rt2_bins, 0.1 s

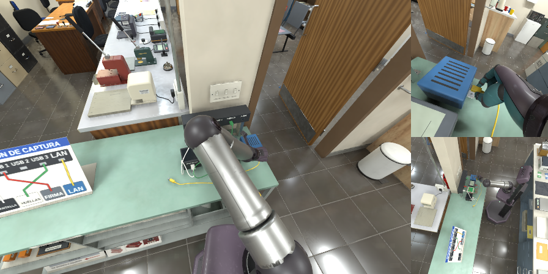R 578 -29 899, 37 8 -93, 36 -93 6, 1, tips 12 37 123, 16 60 125, 6 46 62, -10 43 56, -22 42 51. Base. Camera 16 165 1685, 63 10 -77, 16 -99 0

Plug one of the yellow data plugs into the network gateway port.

0 128 128 128 128 128 128 255 128 128 128 128 128 128 128 128 128 128 128 128 128 128 128 128 128 128
